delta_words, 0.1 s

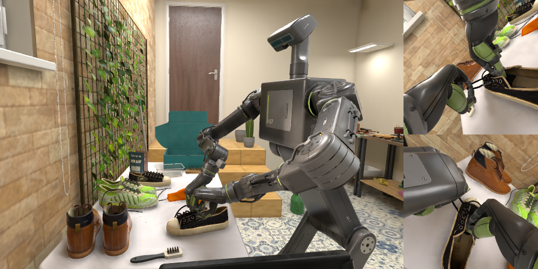R -4 401 862, 16 98 -13, -97 13 -21, 0, tips 15 40 124, 17 51 125, 6 44 74, -10 40 66, -22 39 59. L -19 378 784, -48 88 3, 82 46 -33, 0, tips 18 -38 106, 19 -51 108, 7 -45 63, -10 -43 56, -22 -42 51. Base. Camera 467, 0 13 99, 100 -2 0

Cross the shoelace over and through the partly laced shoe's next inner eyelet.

R right 3 up 3 near 1 tipnear 4 cw 3 tipleft 2t500495500i499507501m500500500r500500500l501500500 L tipaway 0t501493496i501506496m500500500r500500500l500500500 B500500500
